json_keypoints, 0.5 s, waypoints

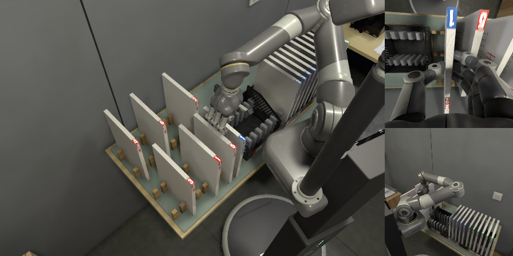R 317 229 311, -2 7 -100, -30 95 7, 10, tips 0 -18 176, 30 16 178, 0 16 177, -30 16 178. Base. Camera -269 612 1261, 53 -23 -82, -42 -91 -2
{"arm": {"points": [319.3, 220.7, 431.1, 321.8, 214.4, 310.4, 312.9, 243.1, 312.4], "thumb": [0.0, -17.6, 175.7], "index": [30.3, 15.6, 177.8], "middle": [0.0, 15.8, 177.4], "ring": [-30.3, 15.9, 177.9]}, "base": [0.0, 0.0, 0.000]}

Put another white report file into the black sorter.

{"arm": {"points": [317.8, 224.2, 477.0, 319.1, 222.3, 356.6, 313.2, 241.4, 357.9], "thumb": [0.0, 4.2, 165.9], "index": [30.3, 3.9, 173.2], "middle": [0.0, 4.2, 172.9], "ring": [-30.3, 3.4, 173.2]}, "base": [0.4, 0.0, 0.000]}
